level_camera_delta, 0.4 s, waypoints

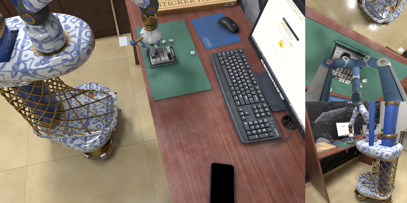R -42 885 806, 0 100 0, -14 0 99, 0, tips 0 -7 133, 7 4 133, -6 4 133. Base. Camera 1672, -4 85 52, 100 4 0

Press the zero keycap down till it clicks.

R499519500500500500516t500518485i476486476m523486475 B500500500
